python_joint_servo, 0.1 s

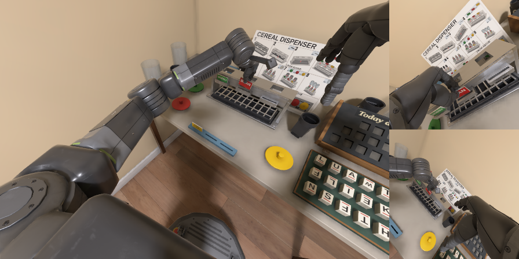R joints 123 35 -77 118 -102 95 -103, 435 -79 384, 17 2 -98, 98 8 17, 96, tips 15 -12 123, 21 106 124, 4 106 125, -13 107 122, -28 104 102. L joints 80 18 -59 71 42 -70 29, 691 81 181, 16 3 -99, -95 26 -15, 0, tips 14 -40 123, 24 -52 126, 7 -53 125, -10 -43 56, -22 -42 51. Torso joints 243. Base. Head 26 48. Camera 107 34 545, 54 29 -79, 43 -90 -4
right.servo_j([2.147, 0.615, -1.336, 2.053, -1.781, 1.666, -1.806])
right.gripper.move(0.096)
right.move_thumb(0.015, -0.012, 0.123)
right.move_index(0.021, 0.106, 0.124)
right.move_middle(0.004, 0.106, 0.125)
right.move_ring(-0.013, 0.107, 0.122)
right.move_little(-0.028, 0.104, 0.102)
left.servo_j([1.397, 0.316, -1.032, 1.236, 0.727, -1.224, 0.499])
left.gripper.move(0.000)
left.move_thumb(0.014, -0.040, 0.123)
left.move_index(0.024, -0.052, 0.126)
left.move_middle(0.007, -0.053, 0.125)
left.move_ring(-0.010, -0.043, 0.056)
left.move_little(-0.022, -0.042, 0.051)
torso.move(0.243)
base.move(0.000, 0.000, 0.000)
head.move(0.449, 0.832)

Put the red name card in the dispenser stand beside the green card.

left.servo_j([1.382, 0.312, -1.036, 1.225, 0.711, -1.200, 0.501])
left.move_thumb(0.022, -0.083, 0.094)
left.move_index(0.017, -0.027, 0.112)
left.move_middle(0.004, -0.029, 0.110)
left.move_little(-0.021, -0.042, 0.051)
